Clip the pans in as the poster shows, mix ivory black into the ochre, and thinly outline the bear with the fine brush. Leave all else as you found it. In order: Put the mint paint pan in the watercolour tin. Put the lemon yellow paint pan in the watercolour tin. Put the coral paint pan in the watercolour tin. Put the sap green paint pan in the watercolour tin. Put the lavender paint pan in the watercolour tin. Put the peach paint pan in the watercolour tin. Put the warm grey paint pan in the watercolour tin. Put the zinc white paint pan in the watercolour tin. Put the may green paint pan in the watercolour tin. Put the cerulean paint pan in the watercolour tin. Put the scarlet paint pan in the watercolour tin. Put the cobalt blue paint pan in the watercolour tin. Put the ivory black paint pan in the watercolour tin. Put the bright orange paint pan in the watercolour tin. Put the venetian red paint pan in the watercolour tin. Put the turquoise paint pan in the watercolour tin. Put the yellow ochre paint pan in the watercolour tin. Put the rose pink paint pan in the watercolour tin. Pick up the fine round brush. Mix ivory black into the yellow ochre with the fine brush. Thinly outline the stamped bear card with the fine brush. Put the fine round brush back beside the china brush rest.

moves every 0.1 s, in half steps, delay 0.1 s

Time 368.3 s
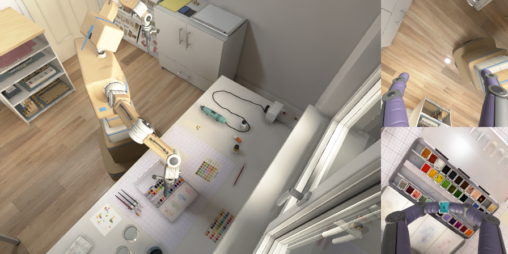C557 R477840373482598505519499598013t500484629i500514630e450746404 L433803628500600500504500400126t500575646i500426647e385726650

R503500535501538504500
R503500533501538504500
R503500533502540506500
R504502531504538505500
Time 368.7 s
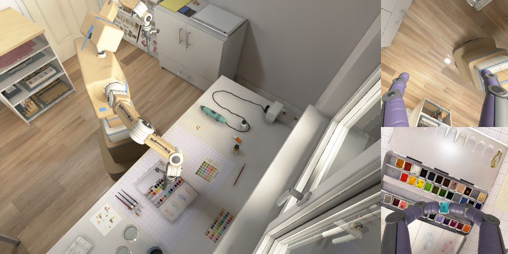C557 R478841379482598510543499590013t500484629i500514630e450747404 L433803628500600500504500400126t500575646i500426647e385726650

R501506530502538506500
R501510523501530504500
R498512516501524504500
hold
